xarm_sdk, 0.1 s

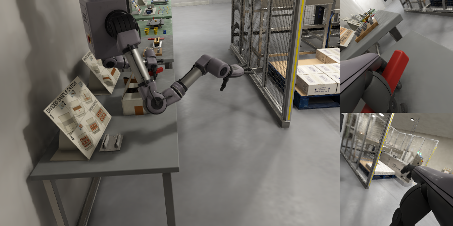R 549 -274 231, 30 37 -88, 90 20 39, 96, tips 15 -38 107, 29 133 104, 5 133 105, -19 133 102, -45 124 84. L 400 570 14, 0 0 -100, -37 -93 0, 18, tips 12 -10 123, 21 -49 118, 5 -37 105, -10 -38 104, -27 -39 97. Base. Camera -234 -1513 814, 29 84 -46, 93 -36 -7
right.set_servo_cartesian([548.9, -273.8, 231.4, 156.2, -15.6, 109.4])
right.set_gripper_position(850)
right.move_thumb(15.1, -37.5, 106.9)
right.move_index(29.1, 132.5, 104.4)
right.move_middle(5.0, 132.9, 104.9)
right.move_ring(-19.0, 133.3, 101.8)
right.move_little(-44.6, 123.6, 83.7)
left.set_servo_cartesian([400.3, 569.7, 13.8, -179.8, 0.1, -21.9])
left.set_gripper_position(159)
left.move_thumb(11.9, -10.2, 122.7)
left.move_index(20.8, -49.0, 117.5)
left.move_middle(5.0, -37.3, 105.1)
left.move_ring(-10.3, -38.2, 103.7)
left.move_little(-26.6, -38.8, 96.5)
base.move(0.0, 0.0, 0.0)

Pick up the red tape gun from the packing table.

right.set_servo_cartesian([549.2, -273.6, 231.5, 156.1, -15.6, 109.4])
right.move_thumb(15.0, -37.5, 106.8)
right.move_index(28.7, 132.5, 104.4)
right.move_middle(5.0, 132.9, 104.8)
right.move_ring(-18.8, 132.7, 101.3)
right.move_little(-44.6, 125.2, 81.1)
left.set_servo_cartesian([400.8, 570.0, 14.5, -179.9, 0.1, -21.9])
left.set_gripper_position(59)
left.move_thumb(14.1, -21.6, 122.7)
left.move_index(20.7, -49.1, 117.5)
left.move_middle(5.0, -37.1, 105.5)
left.move_ring(-10.3, -35.0, 100.5)
left.move_little(-26.6, -37.4, 94.1)
base.move(0.2, 0.2, 0.0)
